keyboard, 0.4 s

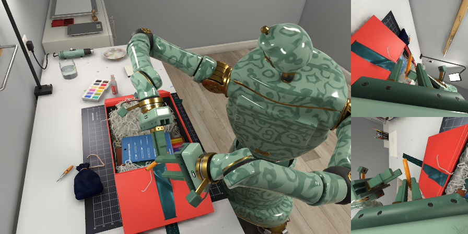R -36 564 477, 22 66 -72, -51 71 49, 11. L -27 551 420, -78 49 39, -36 -86 36, 36. Camera 774, 0 67 74, 100 0 0

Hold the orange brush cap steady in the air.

R> d1 s1 l1 x11 L> a3 f2 w3
